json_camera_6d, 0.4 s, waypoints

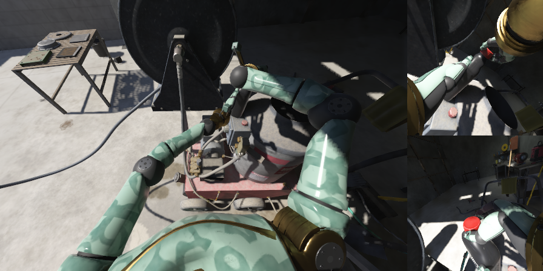R 182 -247 520, -7 -42 91, 100 -7 4, 32, tips 11 19 104, 15 63 106, 3 64 106. L 170 -122 517, 99 -8 14, 15 76 -63, 26, tips 47 -87 62, 23 -121 81, 4 -131 83. Head -14 54. Camera 1340, 0 -58 -82
{"right": {"position": [0.182, -0.247, 0.520], "rotation": [-0.043, -0.906, -0.421, 0.997, -0.067, 0.042], "gripper": 0.032, "thumb": [0.011, 0.019, 0.104], "index": [0.015, 0.063, 0.106], "middle": [0.003, 0.064, 0.106]}, "left": {"position": [0.170, -0.122, 0.517], "rotation": [0.059, -0.644, -0.762, 0.153, 0.761, -0.631], "gripper": 0.026, "thumb": [0.047, -0.087, 0.062], "index": [0.023, -0.121, 0.081], "middle": [0.004, -0.131, 0.083]}, "head": [-0.249, 0.950]}

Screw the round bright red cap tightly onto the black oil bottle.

{"right": {"position": [0.179, -0.246, 0.523], "rotation": [0.048, -0.909, -0.415, 0.996, 0.075, -0.050], "gripper": 0.017, "thumb": [0.020, 0.053, 0.090], "index": [0.017, 0.034, 0.096], "middle": [0.004, 0.047, 0.100]}, "left": {"position": [0.176, -0.117, 0.515], "rotation": [0.053, -0.645, -0.762, 0.121, 0.762, -0.637], "gripper": 0.010, "thumb": [0.048, -0.087, 0.063], "index": [0.023, -0.120, 0.082], "middle": [0.004, -0.113, 0.099]}, "head": [-0.249, 0.950]}
